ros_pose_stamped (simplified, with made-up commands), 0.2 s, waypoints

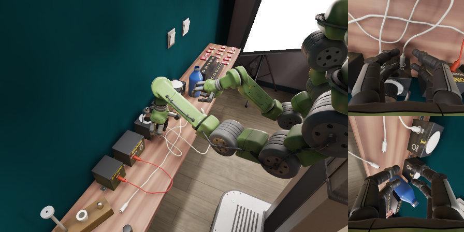R 504 -193 148, 67 -20 -71, 74 22 64, 25, tips 18 -21 147, 18 20 147, -18 21 147, -18 -21 147. L 601 58 72, 8 1 -100, -10 99 1, 26, tips 19 21 147, 18 -21 147, -18 -21 147, -18 21 147. Base. Camera 276 621 766, 30 -67 -68, -91 -42 2
right_pose: {position: {x: 0.5045, y: -0.1928, z: 0.1483}, orientation: {x: 0.603, y: 0.701, z: 0.154, w: 0.347}}
right_gripper: {position: 0.0248}
right_thumb: {thumb_x: 0.0182, thumb_y: -0.0205, thumb_z: 0.1468}
right_index: {index_x: 0.0184, index_y: 0.0203, index_z: 0.1469}
right_middle: {middle_x: -0.0184, middle_y: 0.0208, middle_z: 0.1467}
right_ring: {ring_x: -0.0184, ring_y: -0.0207, ring_z: 0.1468}
left_pose: {position: {x: 0.6010, y: 0.0585, z: 0.0725}, orientation: {x: -0.052, y: 0.998, z: 0.005, w: 0.039}}
left_gripper: {position: 0.0256}
left_thumb: {thumb_x: 0.0186, thumb_y: 0.0206, thumb_z: 0.1468}
left_index: {index_x: 0.0184, index_y: -0.0210, index_z: 0.1468}
left_middle: {middle_x: -0.0184, middle_y: -0.0210, middle_z: 0.1468}
left_ring: {ring_x: -0.0184, ring_y: 0.0208, ring_z: 0.1468}
base: {forward: 0.0000, left: 0.0000, turn_left: 0.000}

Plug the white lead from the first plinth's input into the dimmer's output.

right_pose: {position: {x: 0.5044, y: -0.1927, z: 0.1484}, orientation: {x: 0.603, y: 0.701, z: 0.154, w: 0.348}}
right_gripper: {position: 0.0250}
right_thumb: {thumb_x: 0.0182, thumb_y: -0.0206, thumb_z: 0.1468}
right_index: {index_x: 0.0184, index_y: 0.0202, index_z: 0.1471}
right_middle: {middle_x: -0.0184, middle_y: 0.0204, middle_z: 0.1467}
right_ring: {ring_x: -0.0184, ring_y: -0.0203, ring_z: 0.1469}
left_pose: {position: {x: 0.5913, y: 0.0842, z: 0.0880}, orientation: {x: -0.127, y: 0.987, z: 0.020, w: 0.092}}
left_thumb: {thumb_x: 0.0186, thumb_y: 0.0207, thumb_z: 0.1470}
left_index: {index_x: 0.0184, index_y: -0.0207, index_z: 0.1467}
left_middle: {middle_x: -0.0184, middle_y: -0.0214, middle_z: 0.1469}
left_ring: {ring_x: -0.0184, ring_y: 0.0208, ring_z: 0.1472}
base: {forward: -0.0001, left: 0.0000, turn_left: 0.000}
